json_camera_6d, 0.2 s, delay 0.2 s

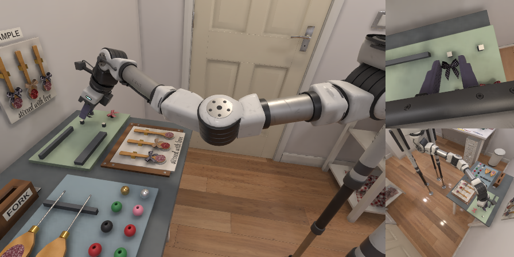R -360 -55 726, -60 61 52, 14 -56 82, 31. Base. Camera 452, 7 -82 -57
{"arm": {"position": [-0.360, -0.055, 0.726], "rotation": [-0.791, -0.560, -0.249, 0.136, -0.557, 0.819], "gripper": 0.031}, "base": [0.000, 0.000, 0.000]}

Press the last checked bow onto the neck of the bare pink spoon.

{"arm": {"position": [-0.263, -0.056, 0.708], "rotation": [-0.791, -0.560, -0.249, 0.136, -0.557, 0.819], "gripper": 0.030}, "base": [0.000, 0.000, 0.000]}
